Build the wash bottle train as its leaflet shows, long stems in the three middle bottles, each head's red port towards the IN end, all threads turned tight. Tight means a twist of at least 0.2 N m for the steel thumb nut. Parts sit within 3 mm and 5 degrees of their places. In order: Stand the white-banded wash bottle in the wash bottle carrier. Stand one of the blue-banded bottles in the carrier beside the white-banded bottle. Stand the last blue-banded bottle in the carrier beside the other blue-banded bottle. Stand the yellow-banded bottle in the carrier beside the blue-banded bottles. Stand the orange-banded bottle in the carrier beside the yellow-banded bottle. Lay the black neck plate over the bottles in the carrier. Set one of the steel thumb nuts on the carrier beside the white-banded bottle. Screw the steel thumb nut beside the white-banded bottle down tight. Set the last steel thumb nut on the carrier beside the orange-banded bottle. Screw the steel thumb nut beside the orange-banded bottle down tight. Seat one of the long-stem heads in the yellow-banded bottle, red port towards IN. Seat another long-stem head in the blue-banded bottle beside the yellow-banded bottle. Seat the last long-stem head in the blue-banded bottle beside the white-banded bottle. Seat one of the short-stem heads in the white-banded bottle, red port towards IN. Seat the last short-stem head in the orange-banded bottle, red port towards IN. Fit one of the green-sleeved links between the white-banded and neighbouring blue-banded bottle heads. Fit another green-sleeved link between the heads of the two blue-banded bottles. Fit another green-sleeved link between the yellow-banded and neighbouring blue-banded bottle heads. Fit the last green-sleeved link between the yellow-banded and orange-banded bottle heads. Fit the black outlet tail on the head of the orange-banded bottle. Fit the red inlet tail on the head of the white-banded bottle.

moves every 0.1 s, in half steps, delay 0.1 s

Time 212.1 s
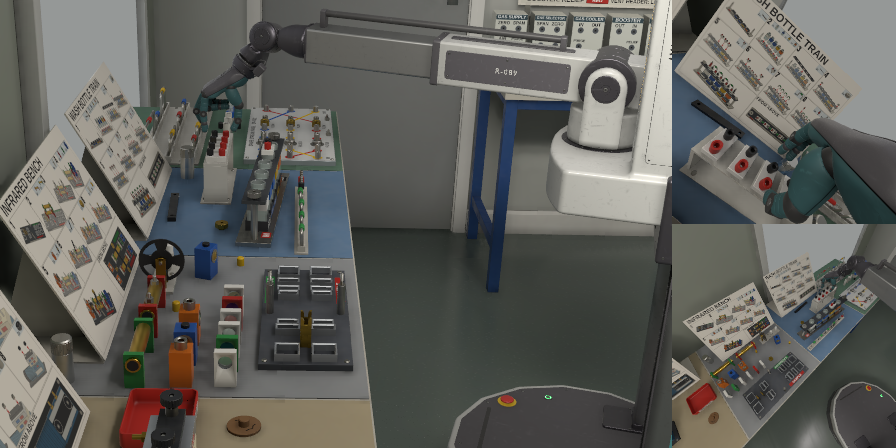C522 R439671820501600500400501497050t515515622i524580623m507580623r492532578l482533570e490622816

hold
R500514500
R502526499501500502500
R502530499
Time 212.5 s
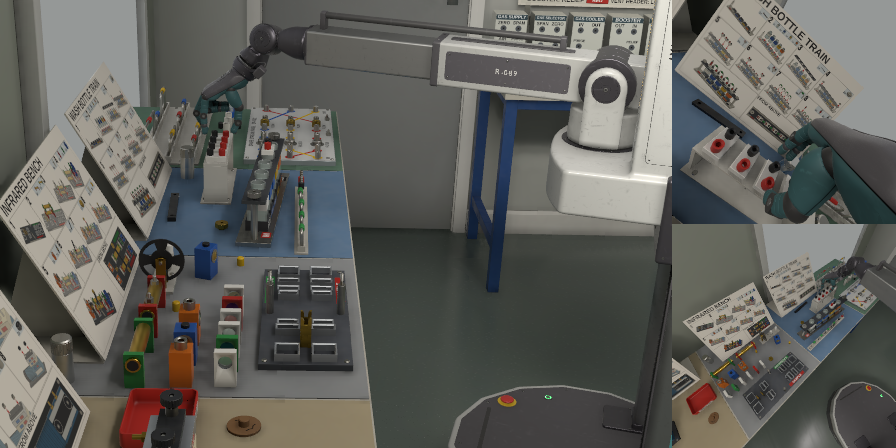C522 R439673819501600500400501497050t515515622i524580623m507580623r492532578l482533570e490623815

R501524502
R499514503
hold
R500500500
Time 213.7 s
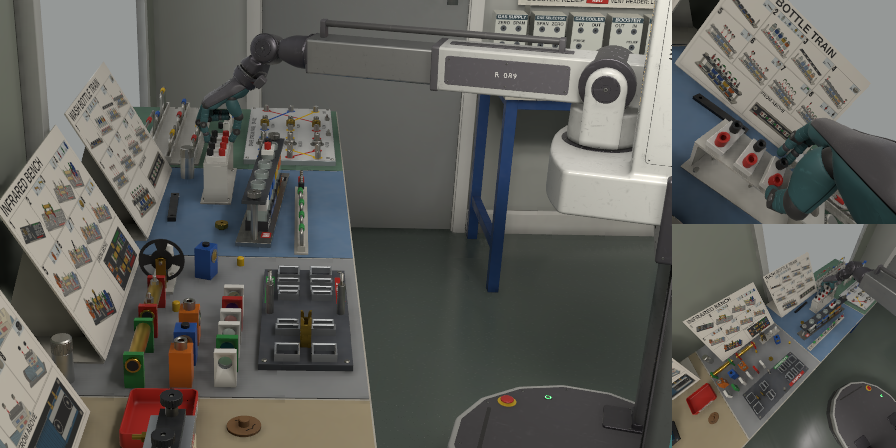C522 R439678819500600501400500497039t515520622i524575623m507573623r492532578l482533570e490628815

Ri500497500m500501500
Rt500505500i500497500
Rt500499500i500497500
Rt500503499i500501500m500498499
Rt500507498i499499500m500496499r500499498l501499499
Rt501511498i499498500m500495499r500499496l502499496
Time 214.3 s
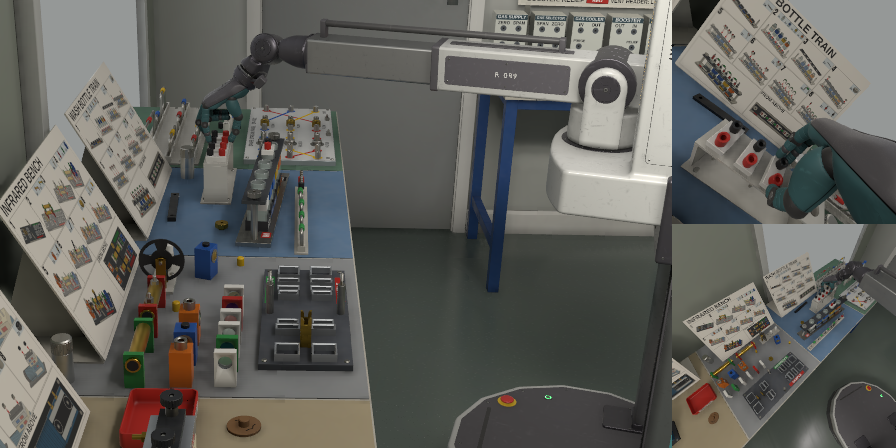C522 R439678819500600501400500497036t515521622i524572623m507573623r492532578l482533570e490628815

Rt500508498m500496499
Rt500506499r500499496l502499496
Rt500505499r500499496l501499496
Rr500499496l501499496
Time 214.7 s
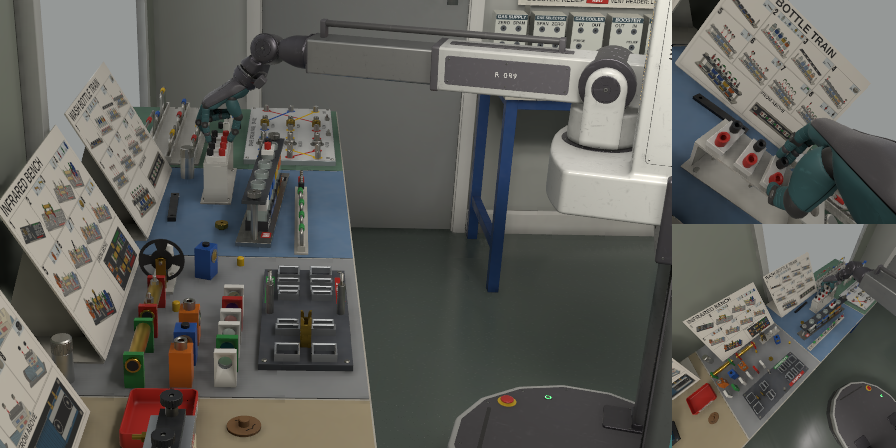C522 R439678819500600501400500497034t515524622i524572623m507573623r492530574l483531566e490628815

Rr500499496
R501498502r500499496l500500498
R499484503
R498464501
R498434501r500500497l501501500
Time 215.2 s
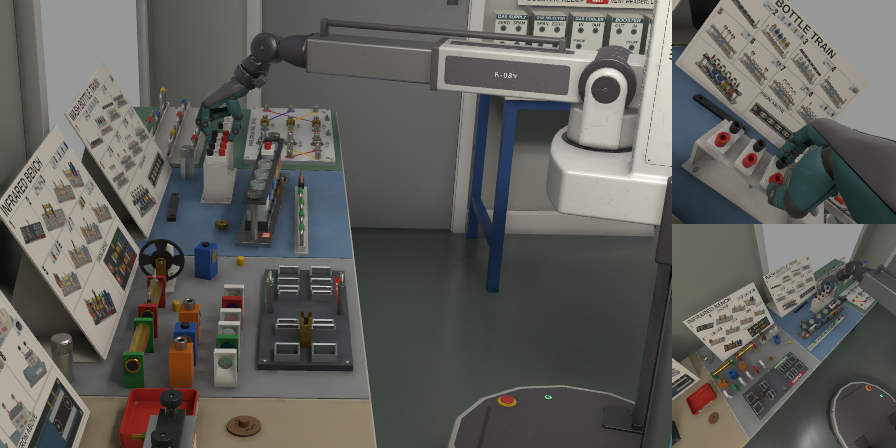C522 R439676819500600501400500497034t515523622i523572623m507573623r492529570l483530561e490627815

R500410500
R501396502
R503396501498502501500t500507498r500500497
R507408493498508501500t500508498i500497499m500495499l500500499
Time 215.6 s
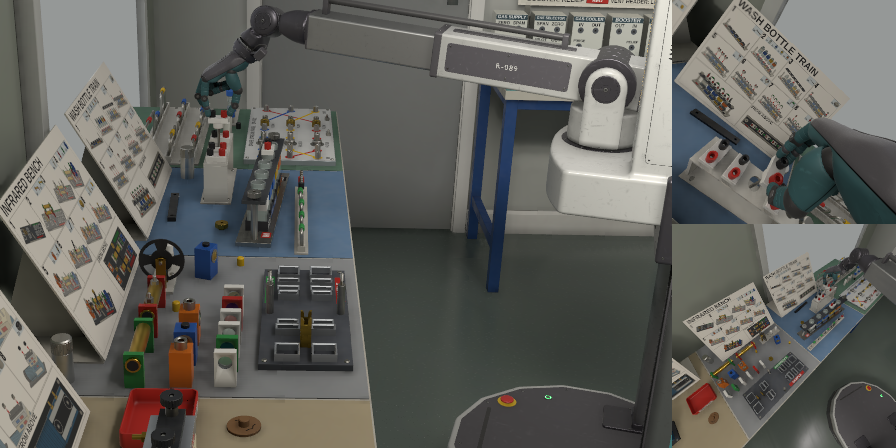C522 R439659819500600501400500497034t515523622i523572623m507573623r492529568l483531560e490612815

R516426480500516500500r500500496l500500498
R525456469500534500500
R530480462500550500500r499500496l501500499
R532496458500560500500l501500499
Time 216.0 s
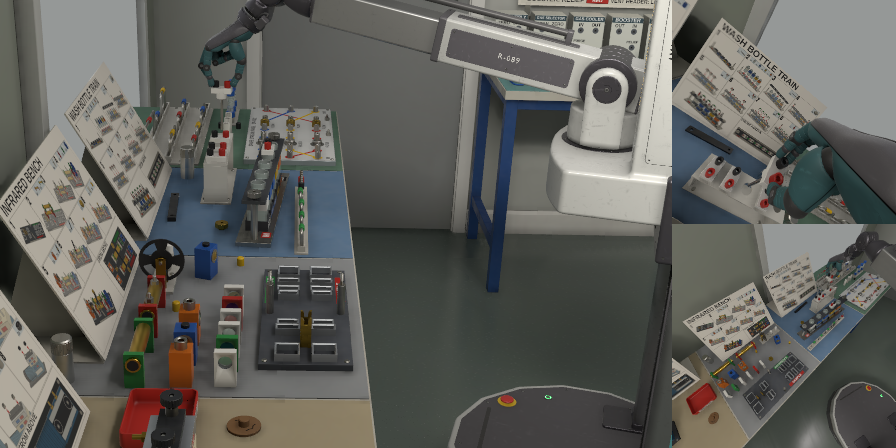C522 R442644815500600500401500511034t515524622i524572622m507573623r492529566l483531558e494599809

R534502457502562499500
R535504458502564499500
R534504457500564500500
R534504457500564500500
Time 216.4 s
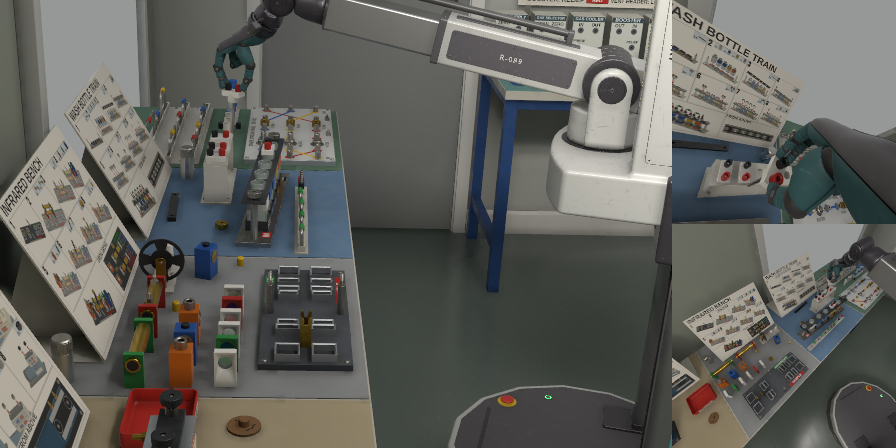C522 R450644806500600500415500553034t515524622i524572622m507573623r492529564l483531557e499599790

R536504456501564497500
R536504456501564497500
R534504457499564498500
R535504458499564498500
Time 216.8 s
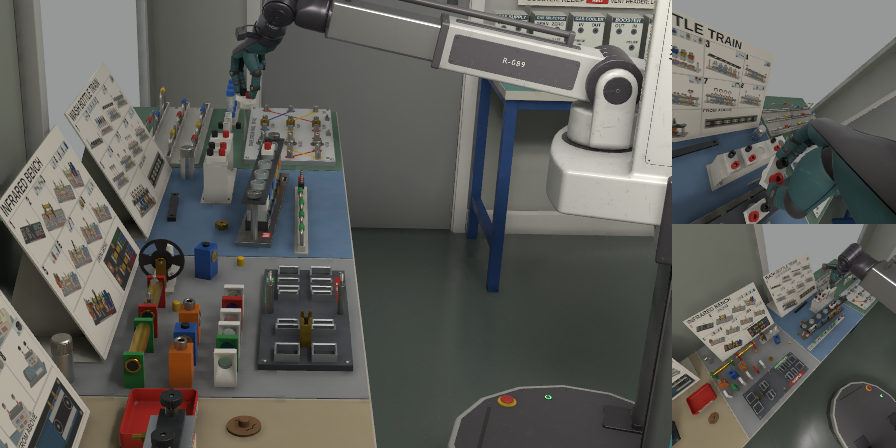C522 R457644797499600500448500585034t515524622i524572622m507573623r492529564l483531557e500599773

R535504458501562497500
R532506460501558497500
R526510467501552497500
R518520476499534498500
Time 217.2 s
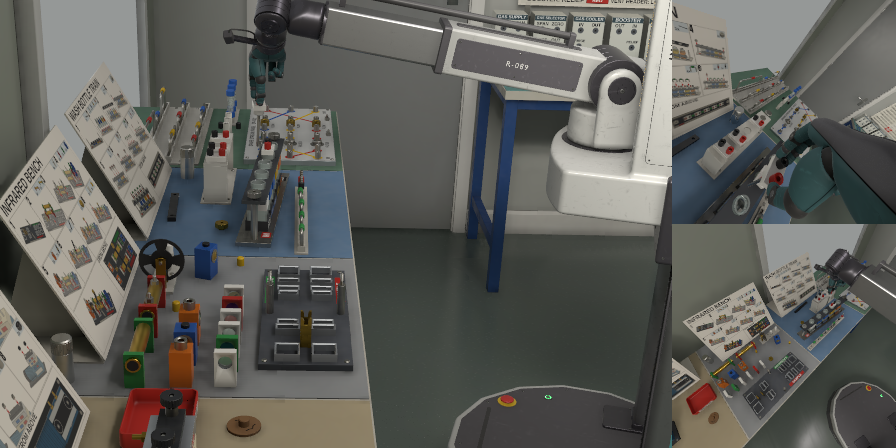C522 R464645788499600500490500599034t515524622i524572622m507573623r492529564l483531557e496600761

R510526486499516498500
R506520494t501507499r500500499
Rt501505499i500499500m499496499r500501500l501500502
Rr500501501l501500503
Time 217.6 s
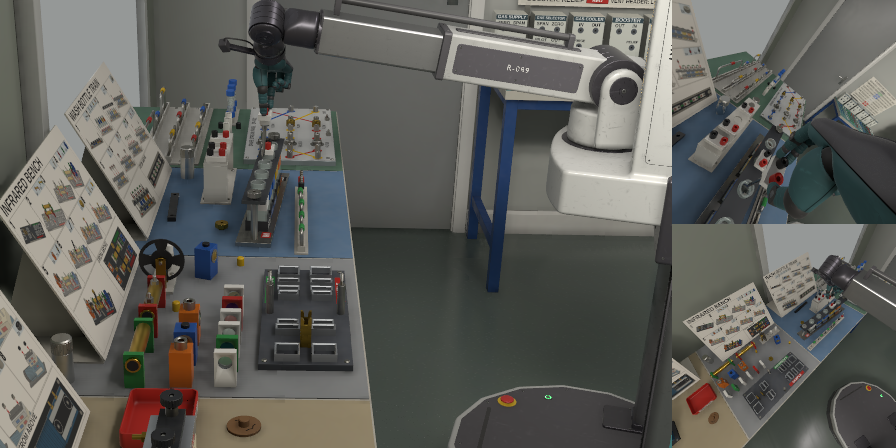C522 R467649784499600501506499600034t515524622i524572622m507573623r492529564l483531557e494603757

Rm500496499
R499500503499500498500t500505499r499500501l501500503
R498504504500498496500
R498510504498496494500
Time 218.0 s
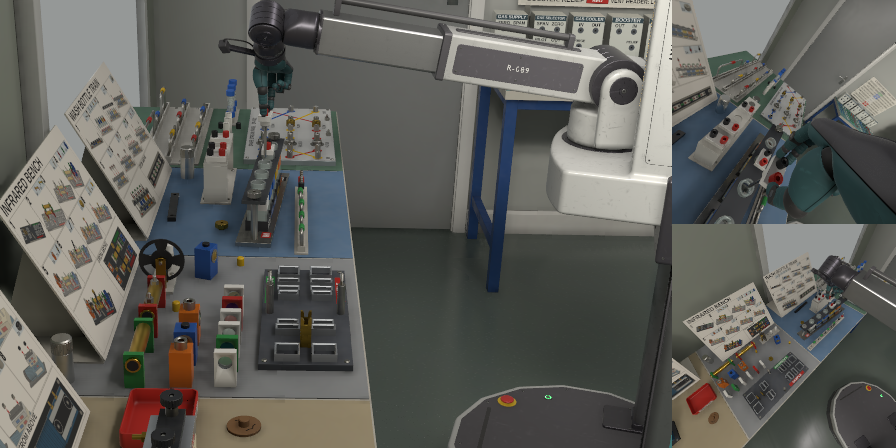C522 R467649784500600500506500600034t516524622i524572623m506573623r492530566l483531559e494603757

R498528504498498494500
R499548503
R499562503
R499566503500498500500
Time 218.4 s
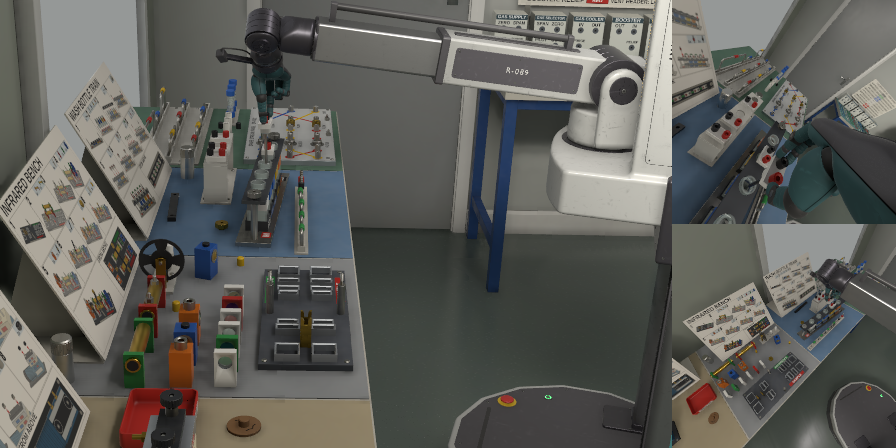C522 R467655784504600500505500600034t516524622i524572623m506573623r492529567l483531560e492608757

R499562503t499507499i499497500m500495499r500500498
R501552502t499508498r500500497l501500500
R501538502l501500499
R501526502t500507499i500498500r500500497
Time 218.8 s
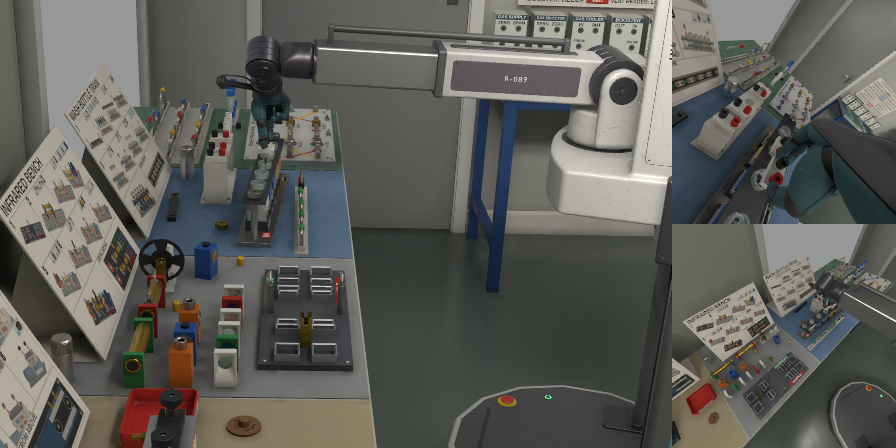C522 R467668784504600500504500600034t515524622i524572623m506573623r492529567l483531559e493619757

R498520501t500505499i500499500l501500500
R498518501r500500499l501500502
Rr499500500
R501504502
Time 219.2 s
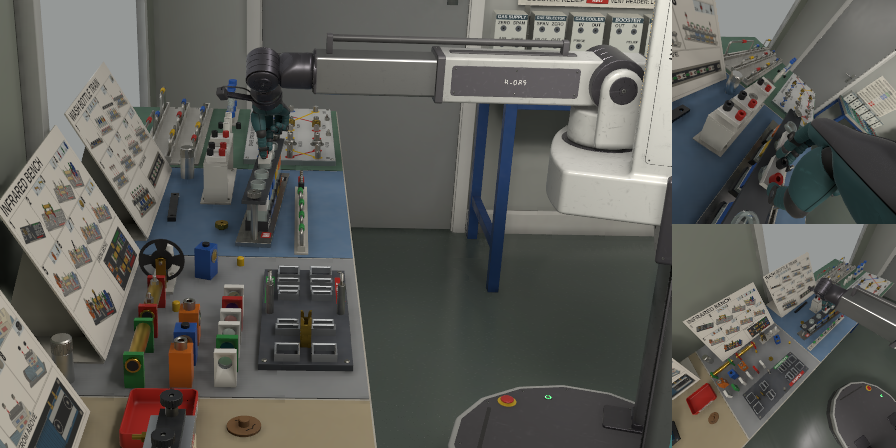C522 R467673784504600500504500600034t515524622i524572623m506573623r492529565l483531558e493624757

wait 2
R499500503t500504499m500497499l500500501
Rt500501500m500499500r500500499
Rt500499500i500501500m500501500r501500500l501500500
Rr501500500l501500500
Rt500499500i500502500m500501500r499500500
Rt500499500m500501500r499500500
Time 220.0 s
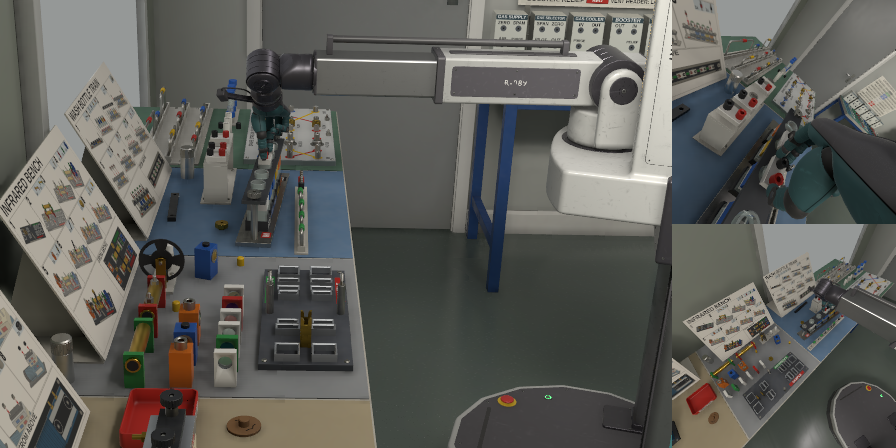C522 R467673784504600500504500600036t515522622i524572623m506574623r493529567l483530559e493624757

Rt500497500i500503500m500503500
Ri500503500m500503500
Rt500497500m500502500r500500503l500500503
R499498503m500500499r500501507l500499505
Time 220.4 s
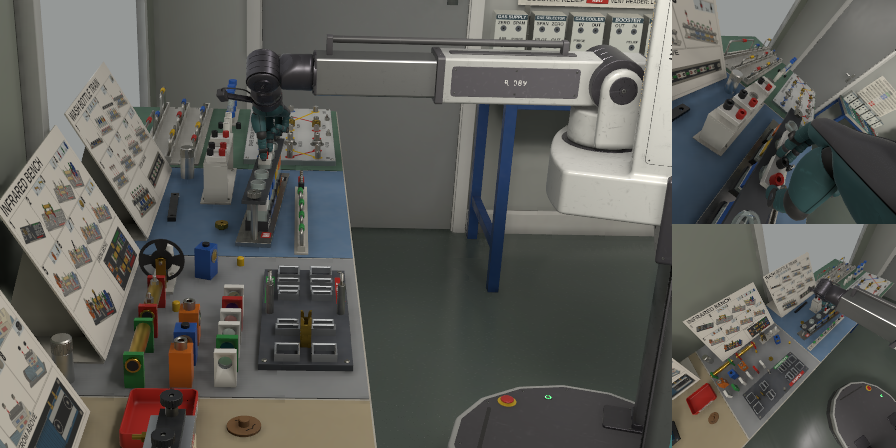C522 R467673784504600500504500600041t515520622i524575623m506577623r492529567l483530559e493624757

R499486503m500499500l500501508
R499470503r499502506
R493466507500492500500t500496500i500504500m500503500r500501503
R485472510500480500500r500501503l500501502
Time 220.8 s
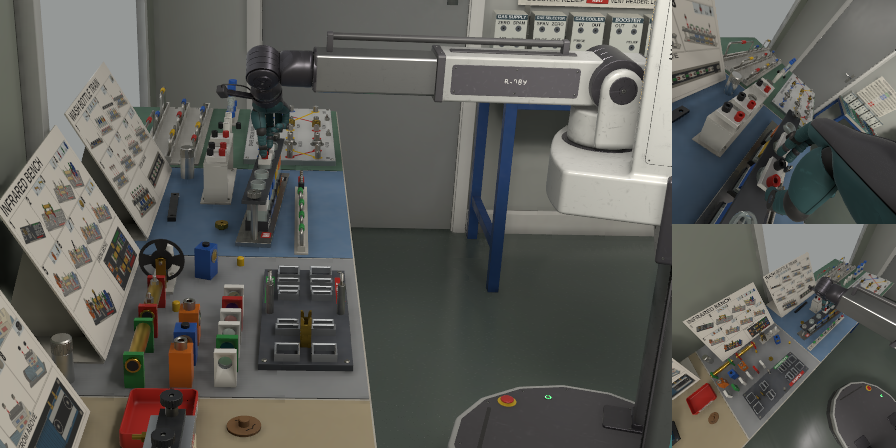C522 R467670784504600500504500600043t515518622i524576623m506577623r492530574l482530566e493621757

R477484512498466501500m500503500l500501502
R472494516498452501500l500501502
R469500518498444501500l500501503
R467500519498438501500
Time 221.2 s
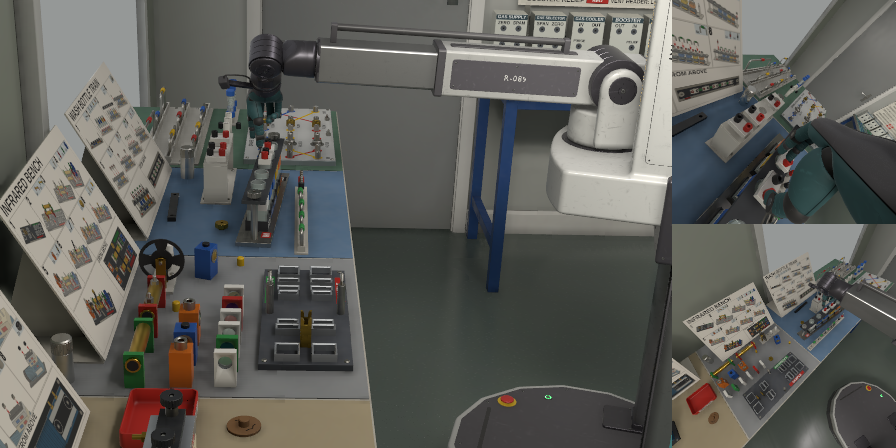C522 R462667786504600500481501598050t514515622i524580623m506580623r492531577l482532568e494618760

R465500520497436502500
R465502520498436504500
R465502520498436504500
R465502520497436502500
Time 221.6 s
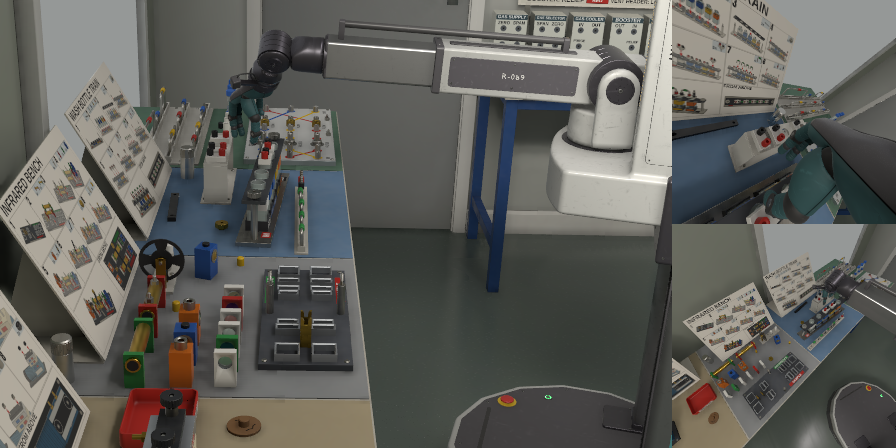C522 R455667790504600501440502580050t514514622i524580623m506580623r492531578l482532570e498618769

R465502520497436502500
R465502520498438504500
R465502520498438504500
R465502520497438502500
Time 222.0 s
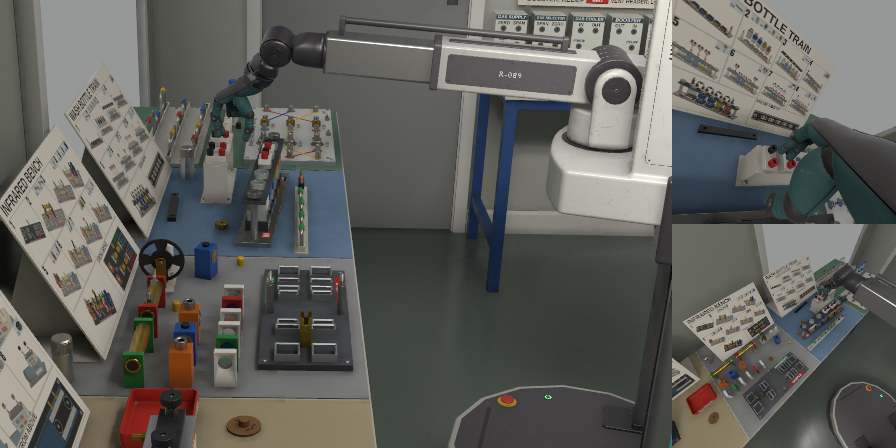C522 R448667793502600501411502545050t514514622i524580623m506580623r492531578l482532570e498618781

R469504518497442502500
R474508515497450502500
R482516512497468502500
R488524510498486501500
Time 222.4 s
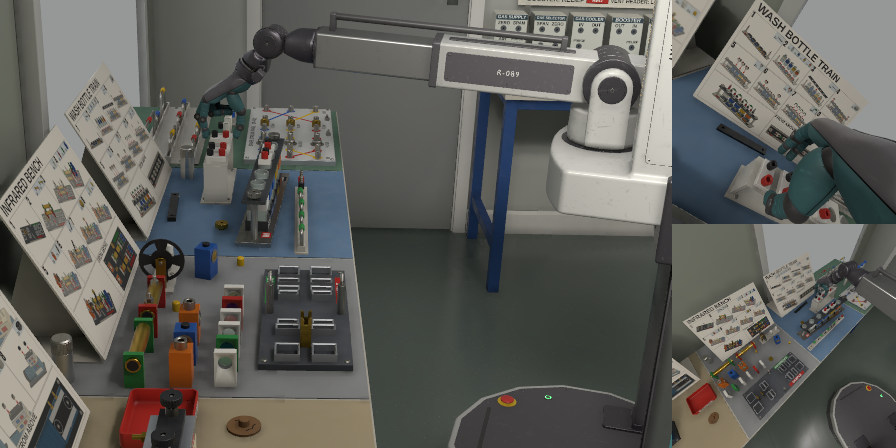C522 R442668797501600501400501505050t514514622i524580623m506580623r492531578l482532570e493619794

R492520505
R497508502500498500500
hold
hold
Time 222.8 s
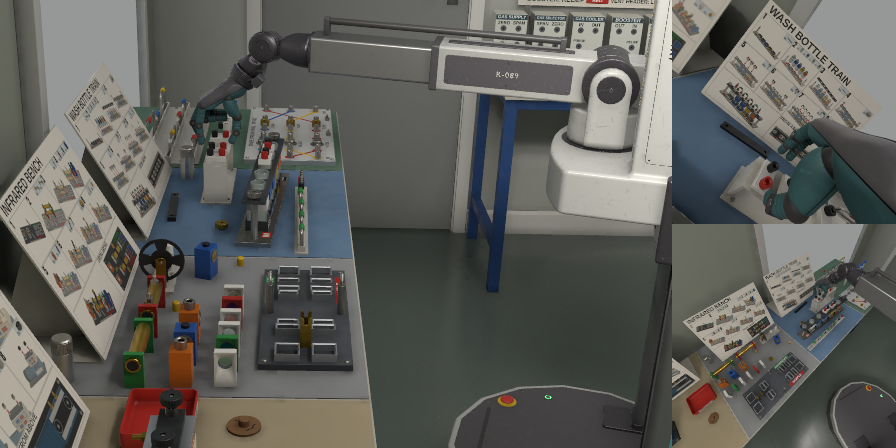C522 R440672798501600500400501498050t514514622i524580623m506580623r492531578l482532570e491622796

R502512499499500503500
R501524497
R501530497
R500524500
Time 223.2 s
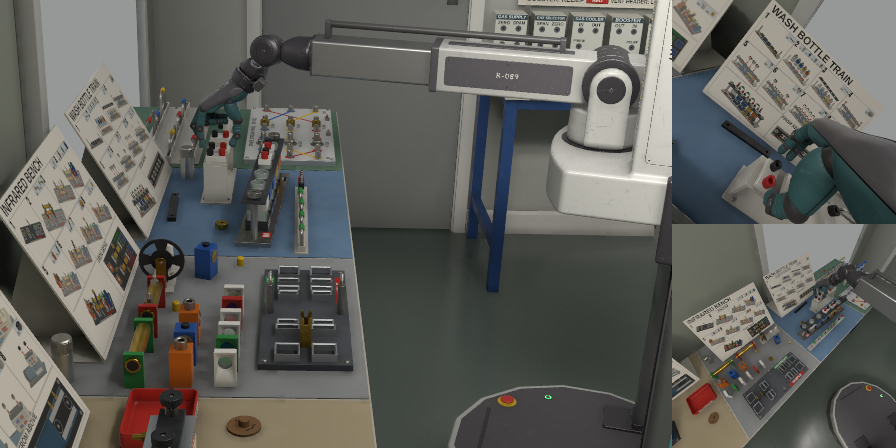C522 R440674797500600500400500497050t514514622i524580623m506580623r492531578l482532570e492625796

R501514502
hold
hold
Rt501502500i500498500m500498500
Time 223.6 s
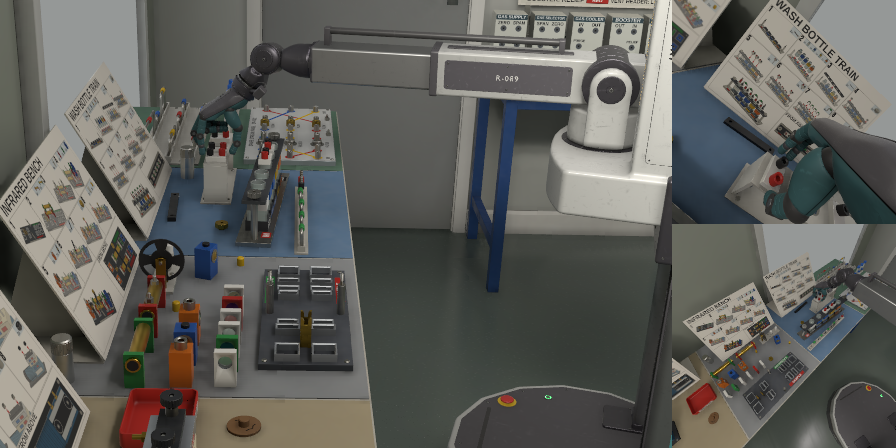C522 R440678797500600500400500498050t514515622i524580623m506580623r492531578l482532570e492628796

Rt501505500i500495500m500495500
Rm500495500
Ri500495500m500495500
Ri500495500m500495500
Rt500501500i500495500m500495500
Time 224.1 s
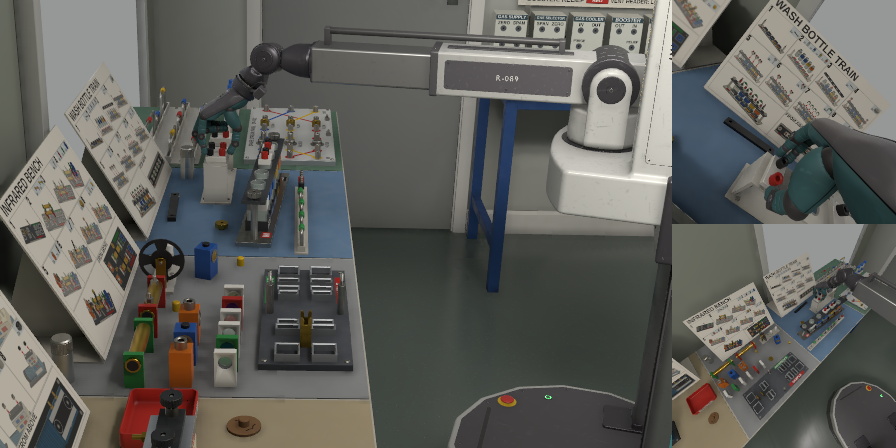C522 R440678797500600500400500498040t515519622i524574623m506574623r492531578l482532570e492628796

Rt500503500i500495500m500499500
Rt500504500i499499500m500501500
Rt500505500
Rt500505500
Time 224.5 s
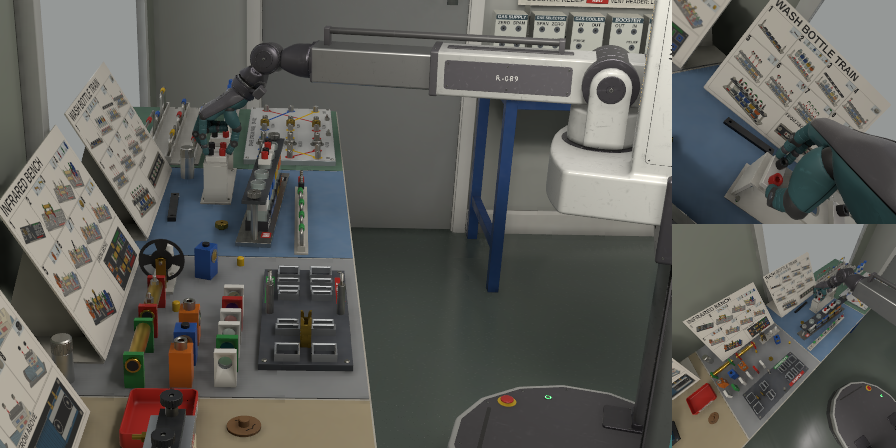C522 R440678797500600500400500498036t515522622i524572623m506574623r492531578l482532570e492628796

Rt500502499i500496499m500497499
Rt500506498i500493499m500494498r500499497l501500498
Rt500507498r500499496l502499496
Rt500508498m500495499r500499496
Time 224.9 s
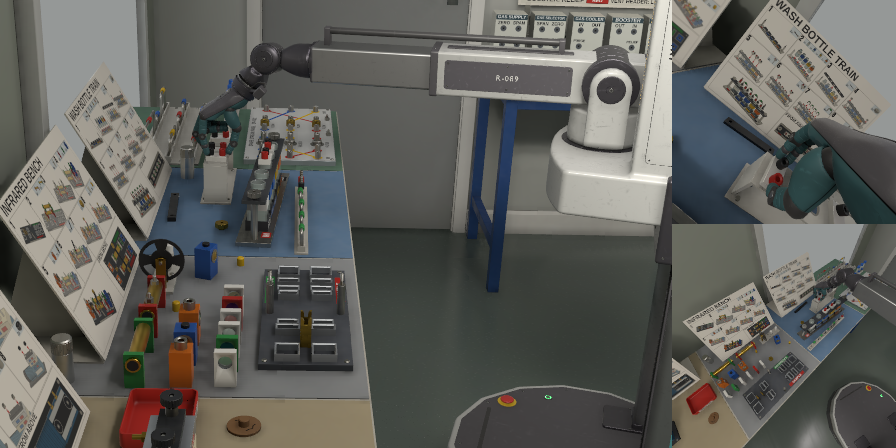C522 R440678797500600500400500498033t515523622i524570623m506573623r492531577l482532569e492628796

Rt500506499i499498500m500496500r500499496l501499496
Rr500499496l501499496
Rm500496499r500499496
R500496500r500499496l501500497
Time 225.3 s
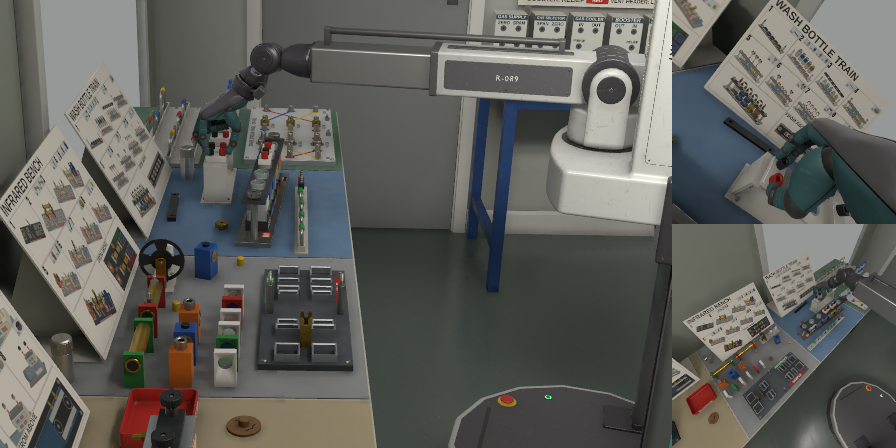C522 R440678797500600500400500498033t515523622i524570623m506573623r492530572l483530564e492628796

R500482500
R499462503r500500497
R499434503
R499410503
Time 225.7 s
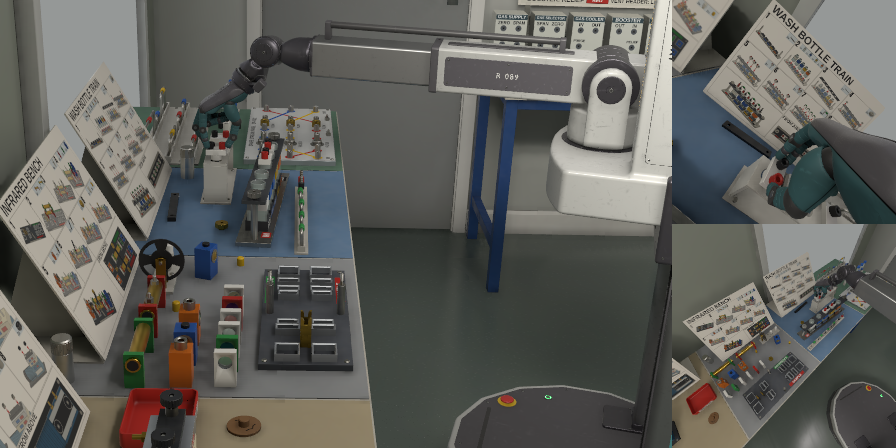C522 R440672797500600500400500498033t515523622i524569623m506573623r492529569l483530561e492624796

R501396502t500507499i500497500m500495499r500500497l500500499
R501396502t500508498i500496499r500500496l500500498
R507410493500506500500
R515428483500516500500t501510497i499495499m500493498r499500496l501501498
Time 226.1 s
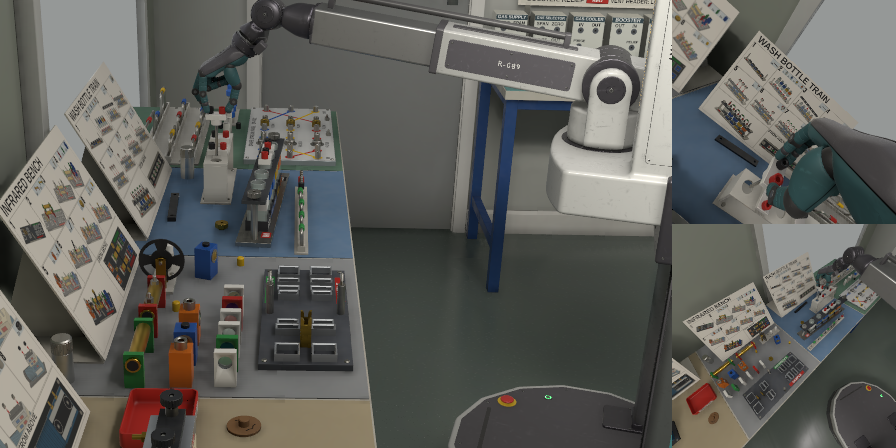C522 R440651797500600500400500498032t515523622i524569623m506573623r492529567l483530559e492607796

R525456472500534500500t501510498r499500496
R530480469500552500500
R530496466500560500500
R531500468500562500500
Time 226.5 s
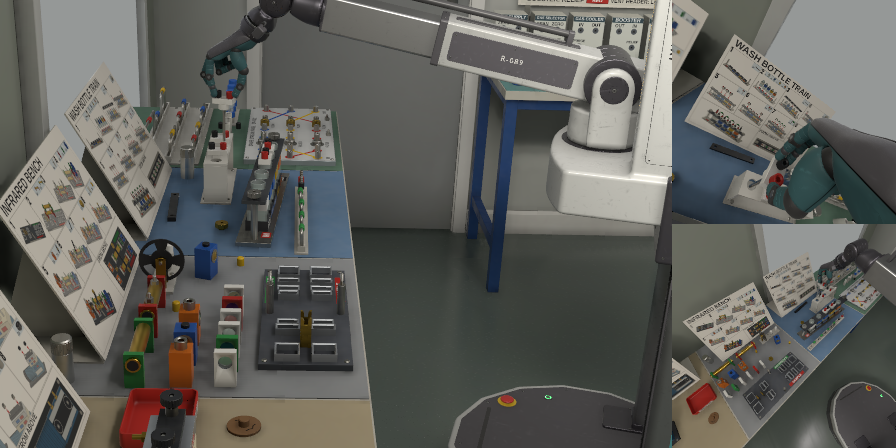C522 R446643791500600500404500526032t515524622i524568623m506572623r492529564l483531557e497598786

R532504465500564500500
R532504465500564500500
R532504465502564499500
R532504465502564499500
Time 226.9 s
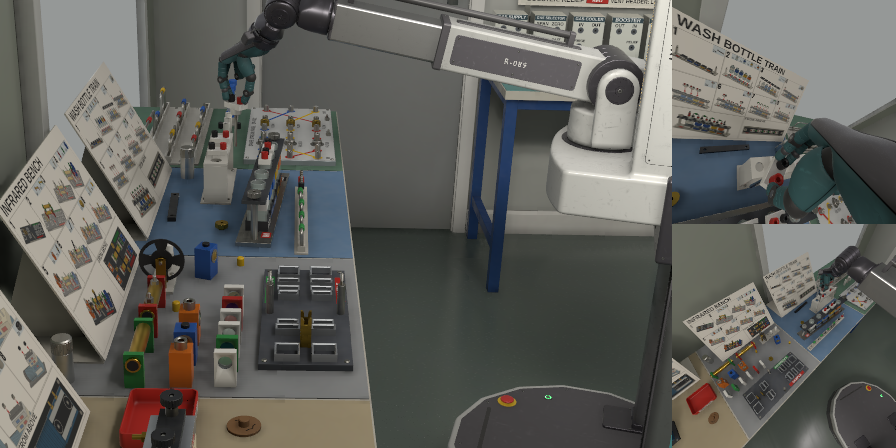C522 R453644783499600500425499566032t515523622i524568623m506572623r492529564l483531557e501599769

R532504465499564498500
R534504464499564498500
R532504465501564497500
R530506466501564497500
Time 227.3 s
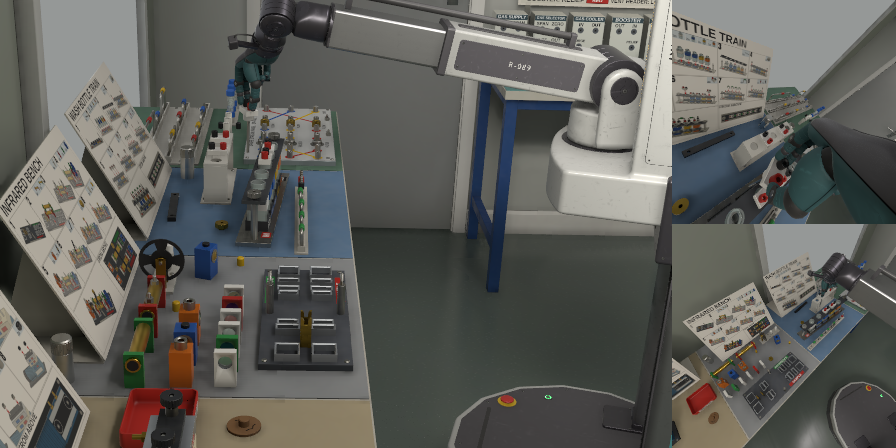C522 R460644776498600500463499593032t515523622i524568623m506572623r492529564l483531557e499599754

R528508470499558498500
R526510474499550498500
R519518481499532498500
R510526489501516497500
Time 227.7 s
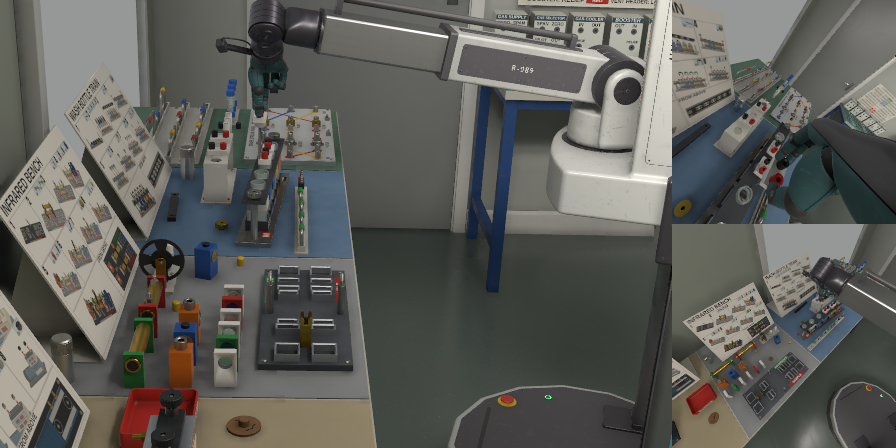C522 R465646769498600501502499600032t515523622i524568623m506572623r492529564l483531557e494600745

R505520497t500508498i499497500m500494499
Rr500500499
Rt500507499i499498500m500495499l501500502
Rr500501500l501500503
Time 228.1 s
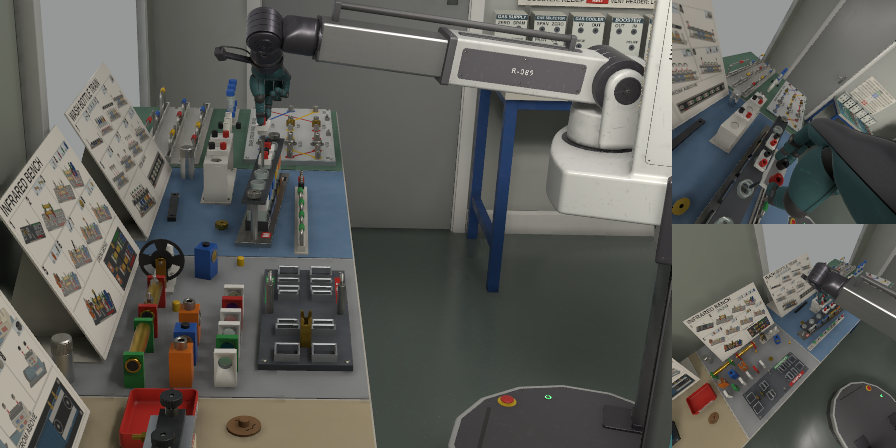C522 R466649768499600501506499600032t515523622i524568623m506573623r492529564l483531557e494603743

R498500501497500499500r500500501
R497504502497496499500
R495512503497494499500
R498534504
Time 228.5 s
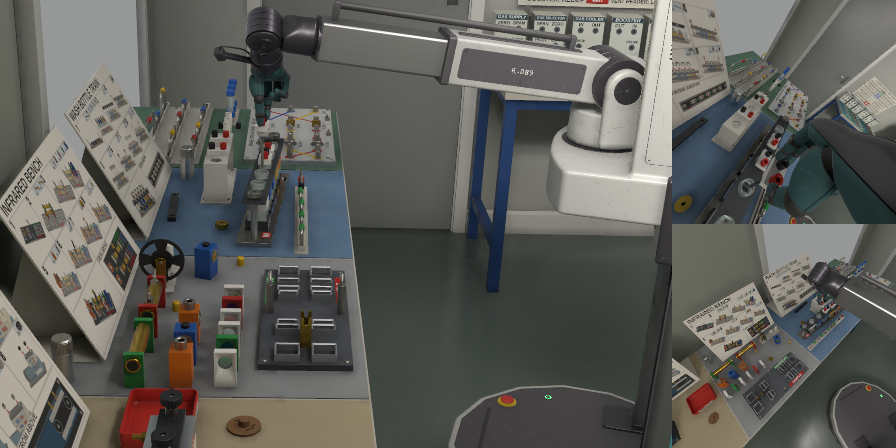C522 R466650768500600500504500600032t515523622i524568623m506573623r492529566l483531559e493603743

R499556503
R499566503
R501564502t500508498i500497499m500494498l501500502
R501556502t500509497i500496499l501500501
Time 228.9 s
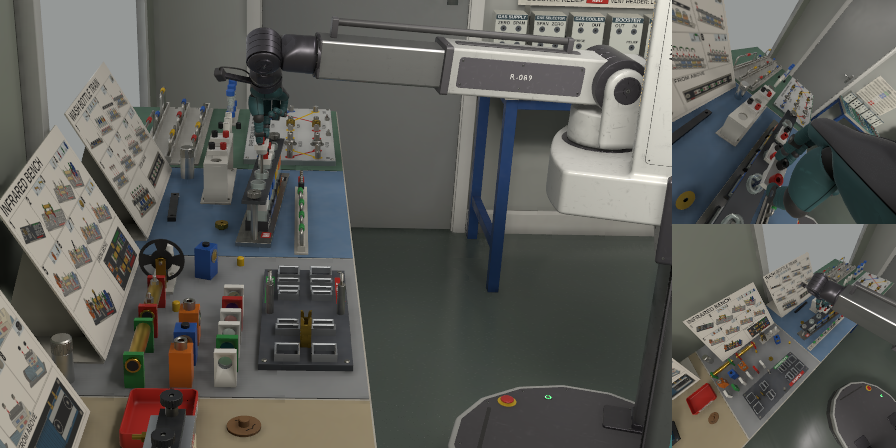C522 R466661768500600499503501600032t515523622i524568623m506573623r492529567l483531559e494612744

R501546502t500510497m500493498r499500497l501500500
R498534501l500500499
R499524503t500507499i499498500m501495499
R501520502r500500499l501500501
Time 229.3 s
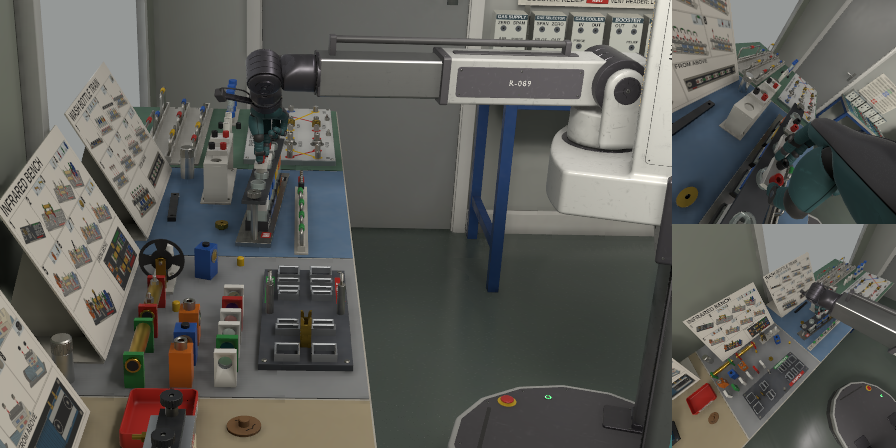C522 R466671768500600499503501600031t515524622i524568623m506572623r492529565l483531558e494621744

R501518502l501500502
R500510500
hold
hold
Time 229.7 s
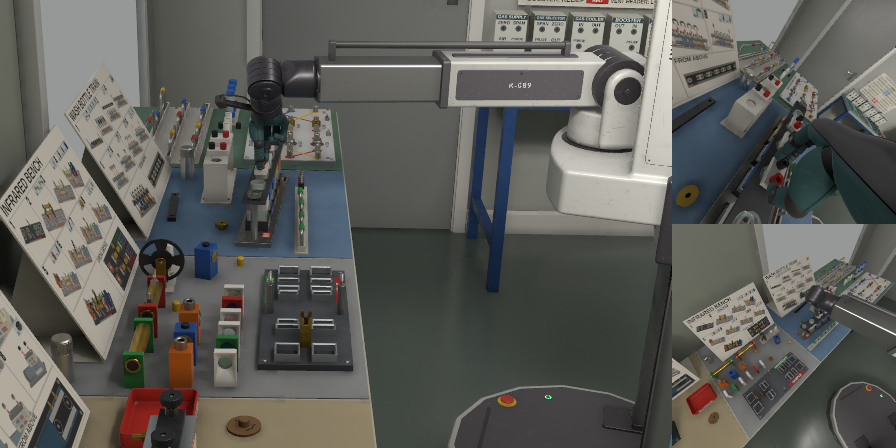C522 R466673768500600499503501600032t515524622i524568623m507573623r492529566l483531559e494624744

Rt500506499m500495499r499500500
R499500503t500502500i500499500m500498500r499500500l500500501
Rt500499500i500501500m500501500r500500499l500500499
Rr500500499l500500499
Rt500499500i500501500m500501500l501500500
Rt500499500i500502500m500501500
Rt500497500i500504500m500503500
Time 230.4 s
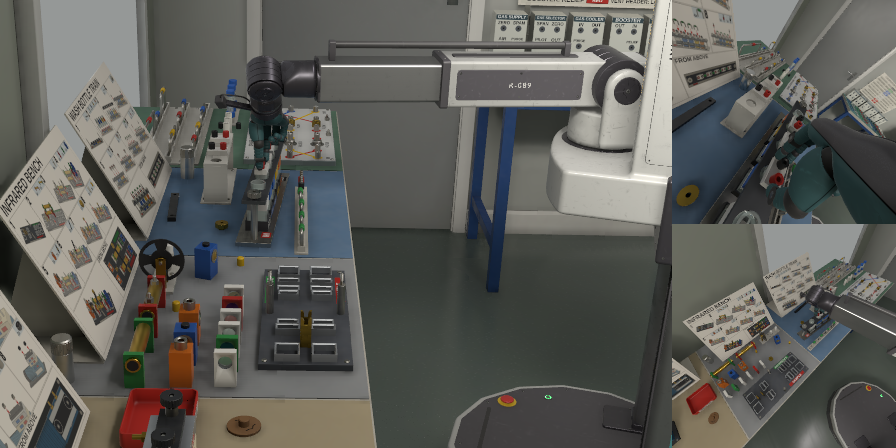C522 R466673768500600499503501600035t515522622i524570623m506575624r492529566l482531558e494624744

Rt500495500i499508500m500505500r500500503l500500503
Rt500497500m500503500r500500505l500500505
Ri500504500m500500499r500500506l500501509
Rr500500505l500501506
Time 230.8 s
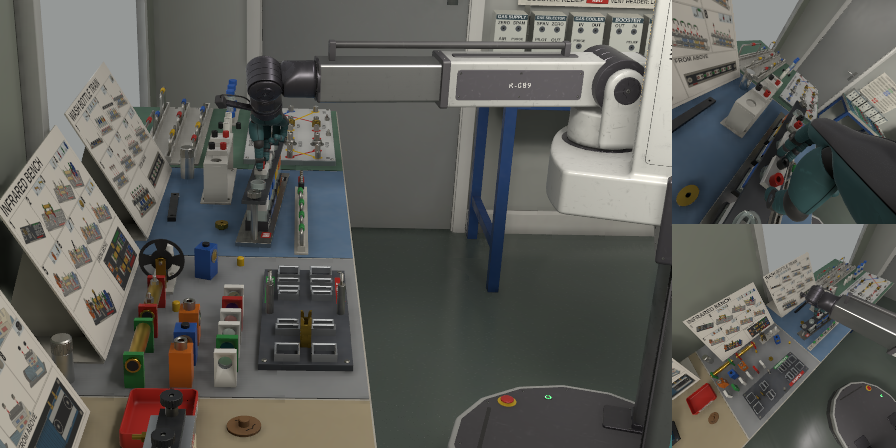C522 R466673768500600499503501600045t515518622i524577623m506579624r492529570l482530562e494624744

R499488503i500499500r500501503l500501505
R498472504m500499500r500501503
R492458517500492500500t500497500i500503500m500503500l500501502
R485450536500480500500r499501503l500501502
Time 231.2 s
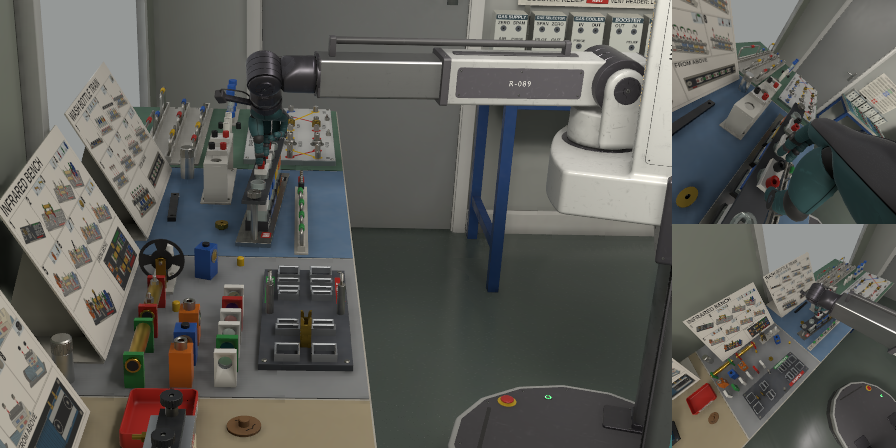C522 R466670768500600499502501600044t515518622i524577623m506577623r492530575l482531568e494621744

R477462556500464500500l500501502
R470482572500450500500r499501502
R466496579500440500500r500501501l501500502
R465500582499436503500
